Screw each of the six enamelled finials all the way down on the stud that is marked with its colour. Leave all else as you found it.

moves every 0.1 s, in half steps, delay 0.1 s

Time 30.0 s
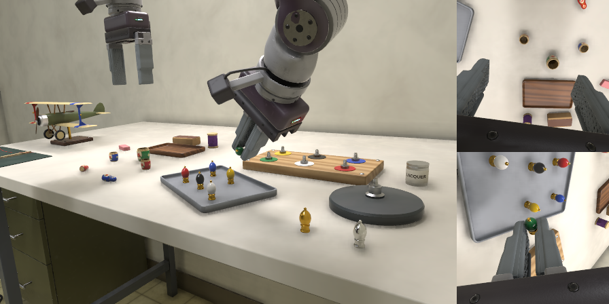C513 R504530388468574559451434557012e498426330 L451504436499600499430500571094e416404393

R504494493493528524500
R506496494492528523500
R506500494492528523500
R504504493494528523500
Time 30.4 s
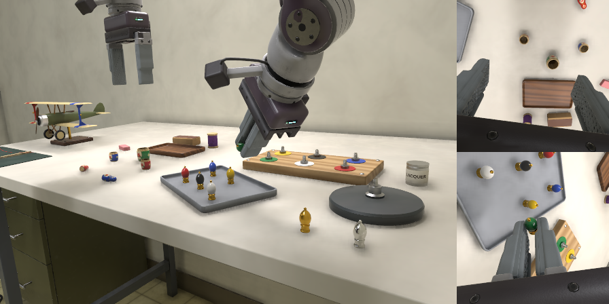C513 R505529387468573561473431568012e500426330 L451504436499600499430500571094e416404393

R501508493494528523500
R503508494493528524500
R501508496493528524500
R501510496493528524500
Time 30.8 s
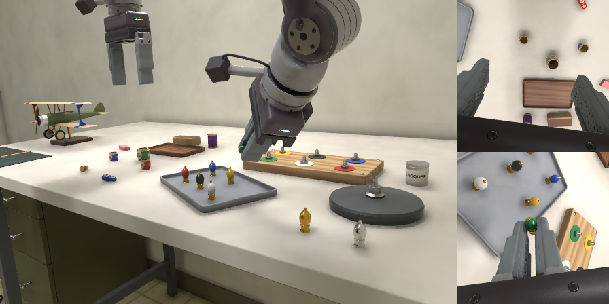C513 R506531386469570564504433574012e502428329 L451504436499600499430500571094e416404393

R499510496493528524500
R499508496493528524500
R499508496494528525500
R499508496494528525500
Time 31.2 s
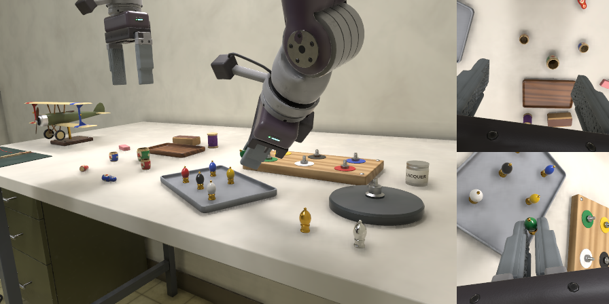C513 R506533385470568567532441574012e503430329 L451504436499600499430500571094e416404393

R499508496494526525500
R497508497493526527500
R497510497493526527500
R497508497494526525500
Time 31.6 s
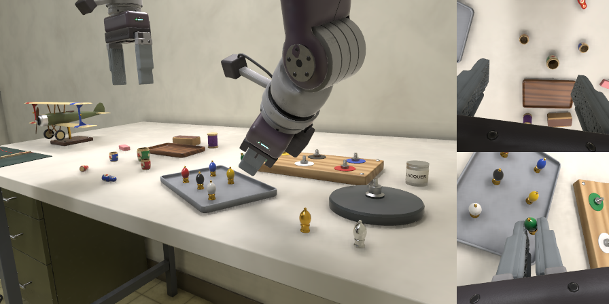C513 R506535385471566570554451569012e505432329 L451504436499600499430500571094e416404393

R497508497494526525500
R497508497493526527500
R496508496493526527500
R497508497494524528500
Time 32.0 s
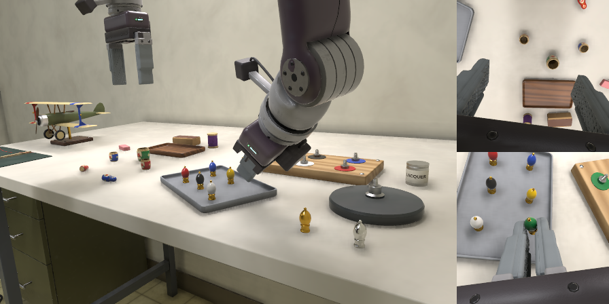C513 R506538384472563572575468558012e506435329 L451504436499600499430500571094e416404393

R497508497494524528500
R496508499496524527500
R496508499494524525500
R497510497494522525500
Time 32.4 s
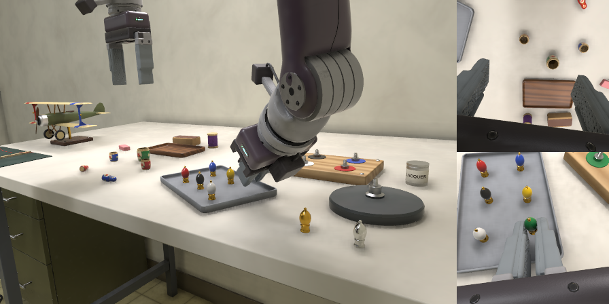C513 R505540384472560575590490542012e507438329 L451504436499600499430500571094e416404393

R497514497496514516500
R499518499
R499514499
hold
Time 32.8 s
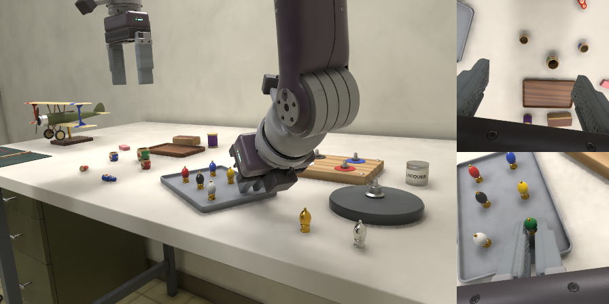C513 R505543384473559576594500534012e508441330 L451504436499600499430500571094e416404393

R499502499500500500500
hold
hold
hold
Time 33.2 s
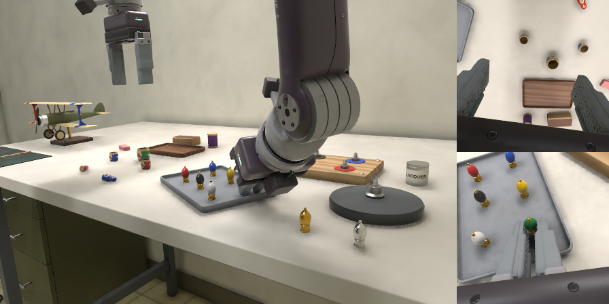C513 R505543384473559576594500534012e509442330 L451504436499600499430500571094e416404393

R499504499
R499506499
R499498499
hold
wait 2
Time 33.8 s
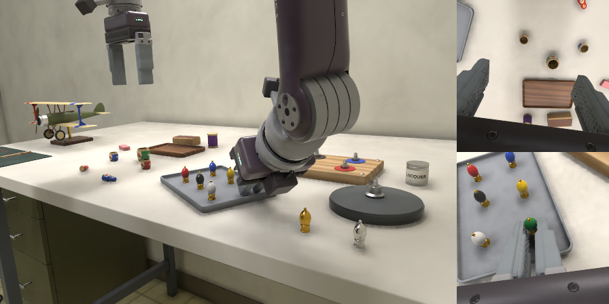C513 R505543384473559576594500534012e508442330 L451504436499600499430500571094e416404393

hold
hold
R499498499500500500510
R499498499500500500503
hold
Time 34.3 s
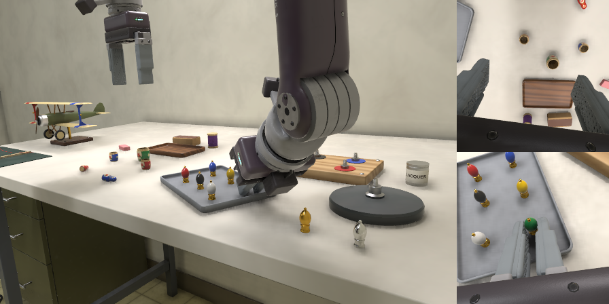C513 R505543384473559576594500534022e508442330 L451504436499600499430500571094e416404393

hold
R499498499500500500505
hold
R499498499500500500508
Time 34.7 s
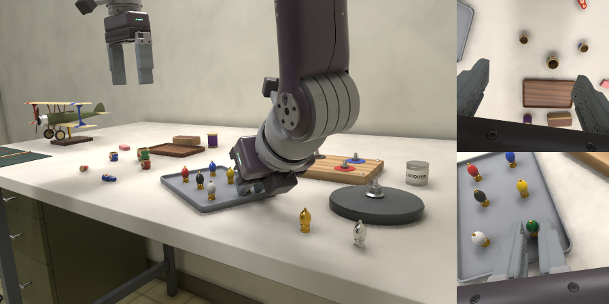C513 R505543384473559576594500534020e508441330 L451504436499600499430500571094e416404393

hold
R499494499500500500504
R500480500
R500466500500500500504
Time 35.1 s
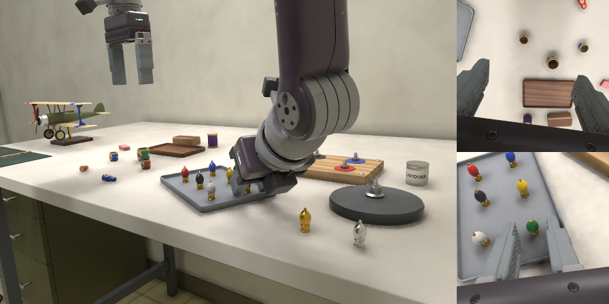C513 R505543384473559576594500534032e508440330 L451504436499600499430500571094e416404393

R499462499
R499468499
R499480499
hold
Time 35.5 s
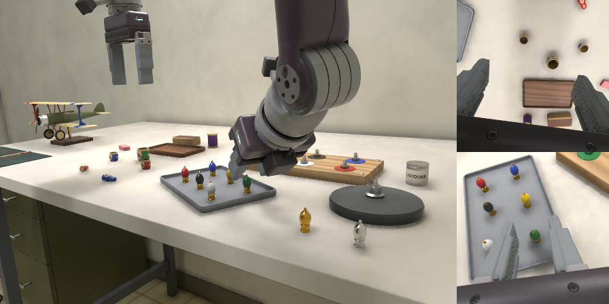C513 R505536384473559576594500534036e507435329 L451504436499600499430500571094e416404393

hold
R499500499501496493500
R499500499503478466500
R497498500504456436500
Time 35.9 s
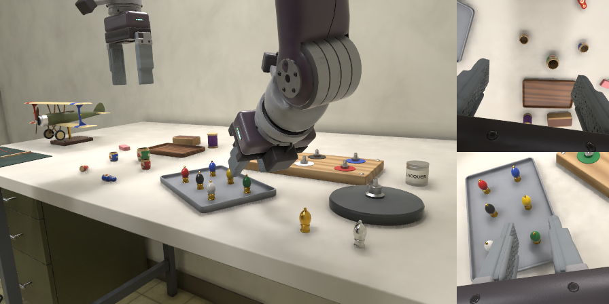C513 R505535384473560576594498535036e506434328 L451504436499600499430500571094e416404393

R497498500502444424500
R500500500501440422500
R500500500498436425500
R499500499495434428500
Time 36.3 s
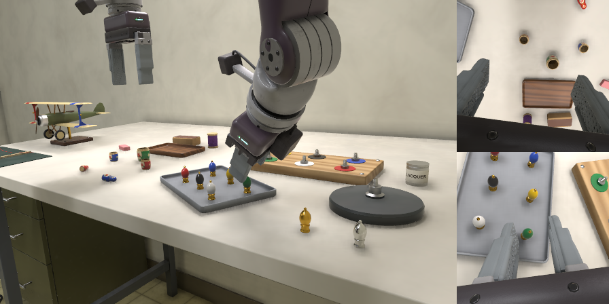C513 R505536384480571568562456565036e501429330 L451504436499600499430500571094e416404393

R499500499494432429500
R497500500493428434500
R497498500490426436500
R499498499488424438500
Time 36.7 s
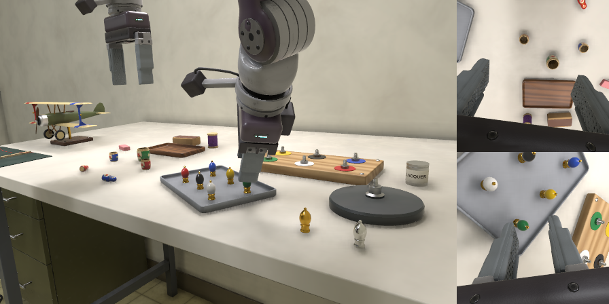C513 R505536384488582556494443582036e493425331 L451504436499600499430500571094e416404393

R499500499487422442500
R499500499483422446500
R499500499481420448500
R499500499480418452500
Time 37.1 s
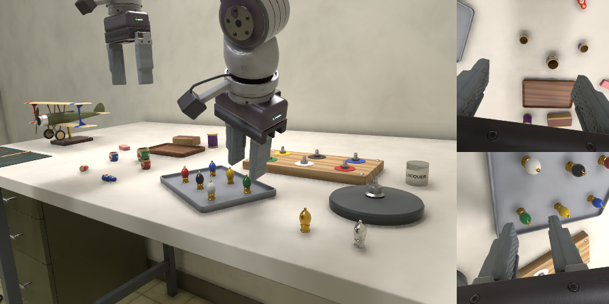C513 R505536384498591541423472558036e486422335 L451504436499600499430500571094e416404393

R499500499477416455500
R499500499476418459500
R499502499479430468500
R497502497482442476500
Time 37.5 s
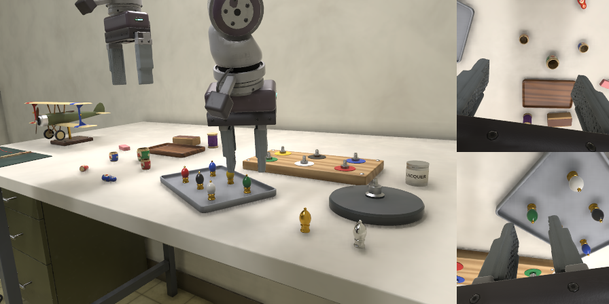C513 R505536384506596528400503508036e485419341 L451504436499600499430500571094e416404393

R497502494482446479500
R499500496477436477500
R500498497470422476500
R501498499465414476500
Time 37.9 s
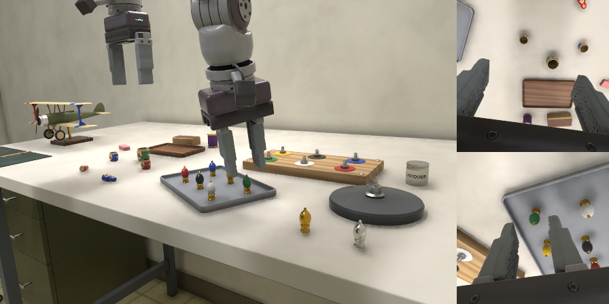C513 R505537384511598517409517462036e482419345 L451504436499600499430500571094e416404393

R501498499465410479500
R501500499463412483500
R499498499463416486500
R499498499473442490500
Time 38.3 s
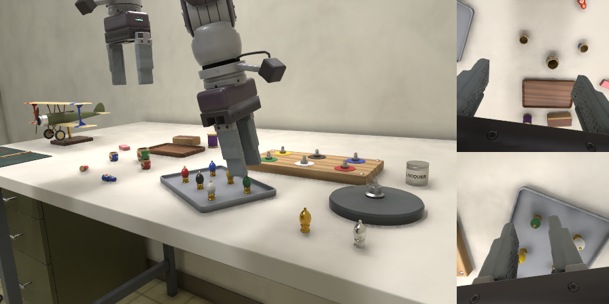C513 R505537384520598501455510411036e478422349 L451504436499600499430500571094e416404393

R500498497487476496500
hold
hold
R501518496501502501495
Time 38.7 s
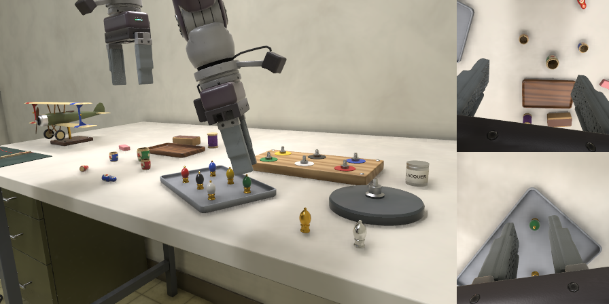C513 R505537384524597494480499402036e476423351 L451504436499600499430500571094e416404393

R503536494501500501492
R501538496
R501528499501500499500
R500514497
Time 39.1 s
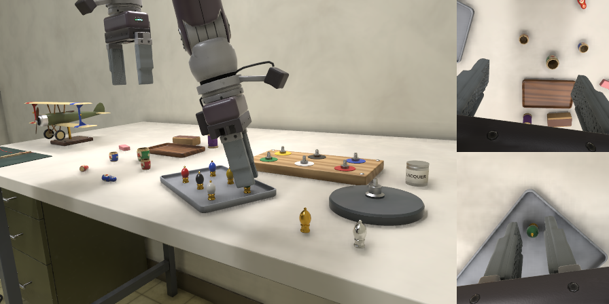C513 R506544384523597495480499402028e478429353 L451504436499600499430500571094e416404393

hold
hold
R499498499500500500472
hold
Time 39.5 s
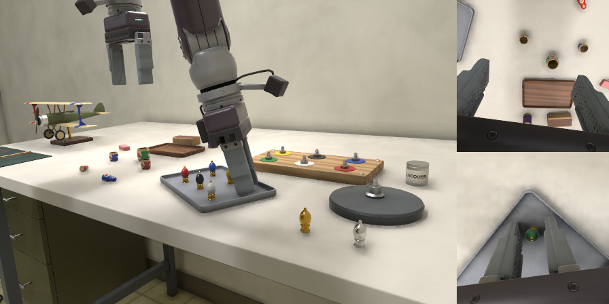C513 R506545384524597495480500402028e478429353 L451504436499600499430500571094e416404393

hold
hold
hold
hold
R500476497
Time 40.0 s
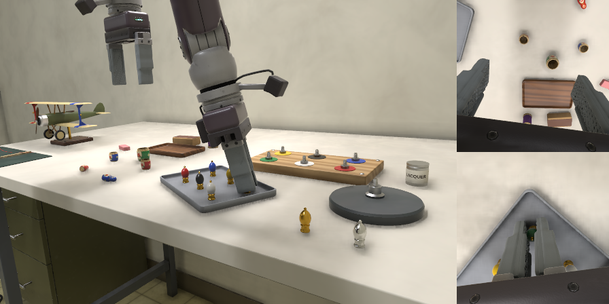C513 R506545384524597495480500402011e478429354 L451504436499600499430500571094e416404393

R500454497500498500500
R500444500500486500500
R501444507500474500500
R506452520500468500500
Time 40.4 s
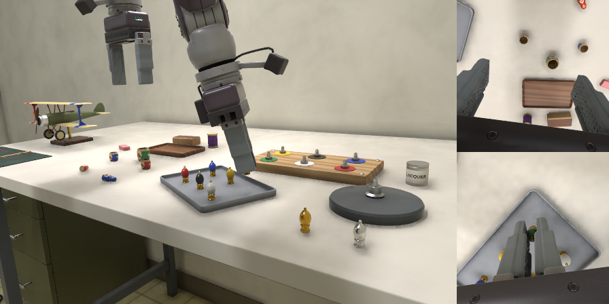C513 R506536384524597497487500401011e477423351 L451504436499600499430500571094e416404393

R509462534500464500500
R510474544500464500500
R510482549500464500500
R512490551501464499500
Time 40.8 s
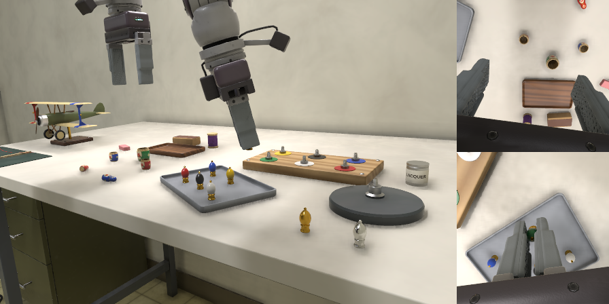C513 R508529392524597503513500401011e476419349 L451504436499600499430500571094e416404393

R512494554501464499500
R512498554501464499500
R512500551501464499500
R513498552503464500500
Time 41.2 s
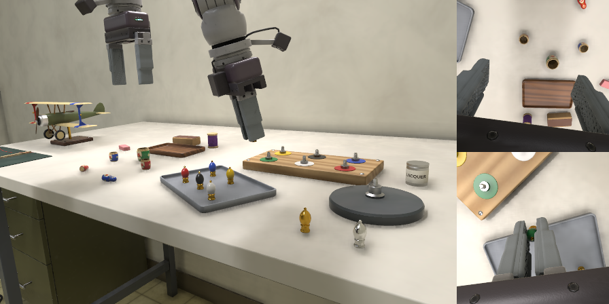C513 R510528404522597509539499408011e477424351 L451504436499600499430500571094e416404393

R512500551501464501500
R512506551500466500500
R512512548501472499500
R507524530503484500500
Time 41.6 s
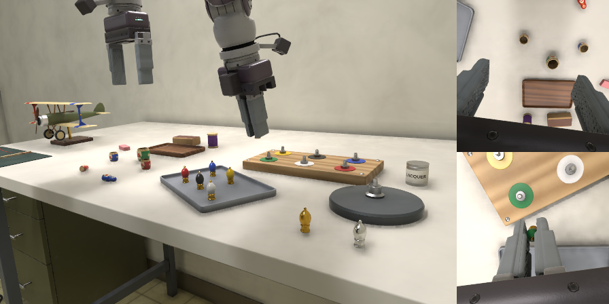C513 R513529416519597514562499421011e479432355 L451504436499600499430500571094e416404393

R503528511503494500500
R501518501
hold
hold
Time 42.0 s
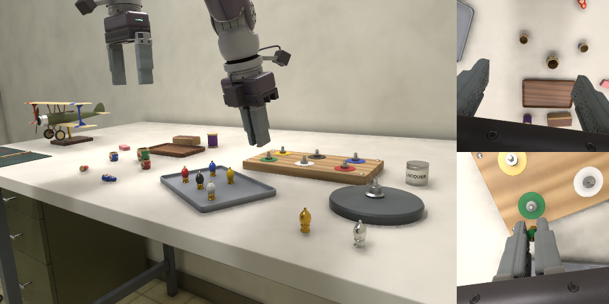C513 R514534419518597516565500424011e481439357 L451504436499600499430500571094e416404393

hold
R507500504
R514502511
R520504514
R520504514
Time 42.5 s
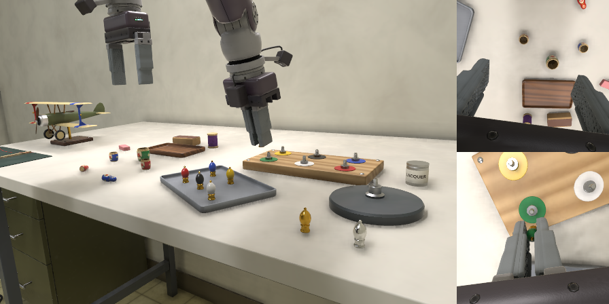C513 R516535421518597515565500424011e482443358 L451504436499600499430500571094e416404393

R511508508
R506510503
R503508500
R500508497
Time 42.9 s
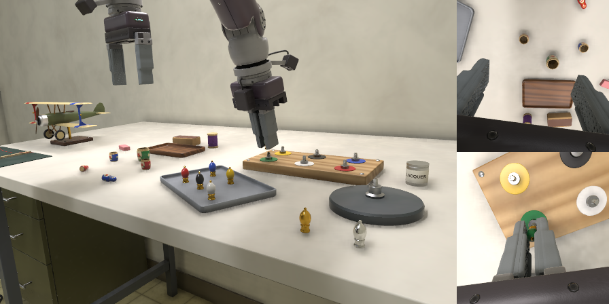C513 R518536423518597516565500424011e483447358 L451504436499600499430500571094e416404393

R500506497
R499504499
R499504499
R499504496501502499500
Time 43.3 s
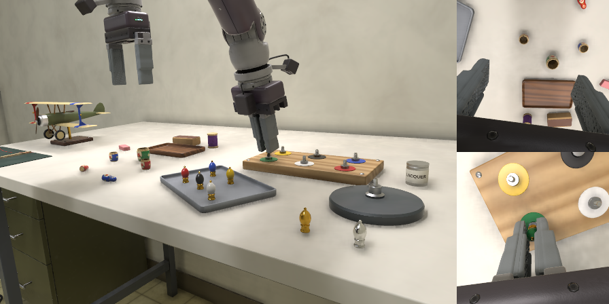C513 R519538423518597516565500424012e483448358 L451504436499600499430500571094e416404393

R499504496500516500500
R499504496499530501500
R499504496500536500500
R499502496500534500500
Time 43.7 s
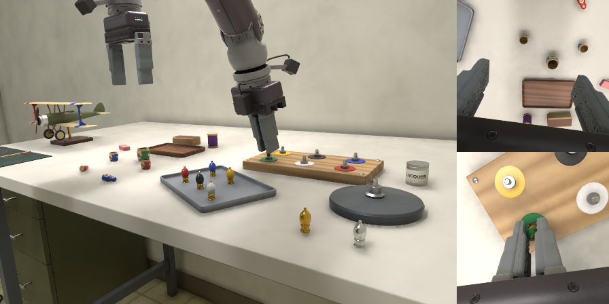C513 R519538423520597514556500417012e482449359 L451504436499600499430500571094e416404393

R499498496500522503500
R497494497
R497492497500502500500
hold
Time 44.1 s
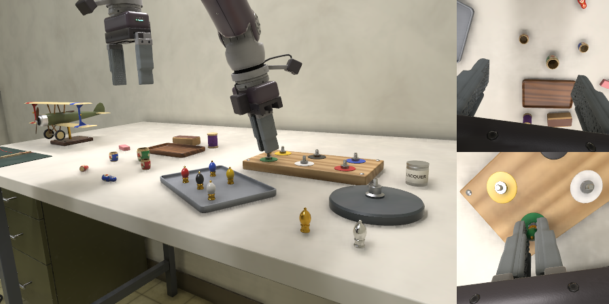C513 R519538423522597510542500409012e481451360 L451504436499600499430500571094e416404393

hold
R497496497500500500513
R499498499500496500500
R500500497499474504500
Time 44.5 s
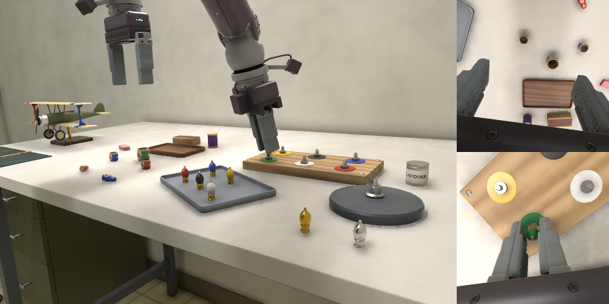C513 R519538423522597510542500409025e481451360 L451504436499600499430500571094e416404393

R501500499499450507500
R501498499500438508500
R500498497500438508500
R499496496501462504500
